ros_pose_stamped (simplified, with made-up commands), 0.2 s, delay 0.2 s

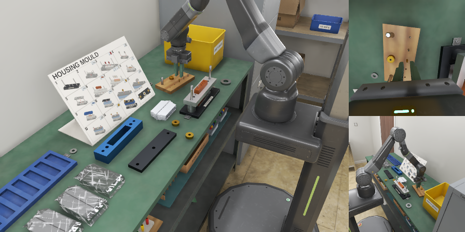R 547 -149 62, 0 0 -100, -100 1 0, 16. Base. Camera -60 1014 761, 39 -71 -59, -88 -47 -2
pose: {position: {x: 0.5468, y: -0.1491, z: 0.0618}, orientation: {x: 0.704, y: -0.711, z: -0.002, w: 0.000}}
gripper: {position: 0.0164}
base: {forward: 0.0000, left: 0.0000, turn_left: 0.000}

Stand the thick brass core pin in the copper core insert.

pose: {position: {x: 0.5455, y: -0.1491, z: 0.0469}, orientation: {x: 0.707, y: -0.708, z: -0.002, w: 0.000}}
